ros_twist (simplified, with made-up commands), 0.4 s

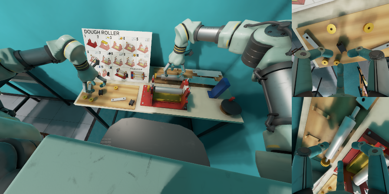R 600 -69 82, 0 0 -100, -100 -5 0, 66, tips 0 -41 147, 36 21 146, -36 20 146. L 412 367 66, 0 0 -100, 36 -93 0, 40, tips 0 28 132, 24 -14 132, -24 -14 132. Base. Camera 97 15 511, 56 10 -83, 18 -98 0

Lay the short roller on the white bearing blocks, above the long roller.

right_twist: {linear: {x: -0.001, y: -0.001, z: -0.088}, angular: {x: 0.00, y: 0.00, z: 0.00}}
right_gripper: {position: 0.067}
right_thumb: {thumb_x: 0.000, thumb_y: 0.000, thumb_z: 0.000}
right_index: {index_x: 0.000, index_y: 0.000, index_z: 0.000}
right_middle: {middle_x: 0.000, middle_y: 0.000, middle_z: 0.000}
left_twist: {linear: {x: 0.000, y: 0.000, z: 0.000}, angular: {x: 0.00, y: 0.00, z: 0.00}}
left_gripper: {position: 0.040}
left_thumb: {thumb_x: 0.000, thumb_y: 0.000, thumb_z: 0.000}
left_index: {index_x: 0.000, index_y: 0.000, index_z: 0.000}
left_middle: {middle_x: 0.000, middle_y: 0.000, middle_z: 0.000}
cmd_vel: {linear: {x: 0.000, y: 0.000}, angular: {z: 0.000}}
